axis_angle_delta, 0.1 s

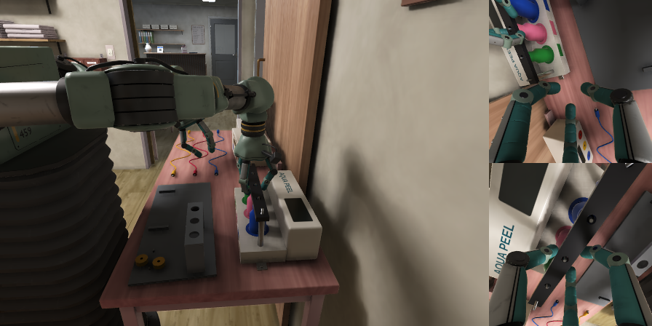R 603 0 129, 1 0 -100, -100 0 -1, 38, tips 0 -30 147, 21 13 146, -22 13 146. L 473 168 171, 42 -20 -88, -90 -22 -38, 38, tips 0 27 146, 23 -13 147, -23 -13 147. Base. Camera 528 -599 475, 8 91 -42, 100 -8 2

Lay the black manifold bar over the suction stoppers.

right position: 0.0 0.0 0.2; rotation: -0.05 0.45 0.89 0.2; gripper: 4.2; thumb: 0.0 -0.3 0.0; index: 0.3 0.2 0.0; middle: -0.3 0.2 0.0
left position: -2.8 -6.1 -2.1; rotation: 0.46 0.60 -0.65 7.7; gripper: 3.7; thumb: 0.0 0.0 0.0; index: -0.1 0.0 0.0; middle: 0.0 0.0 0.0
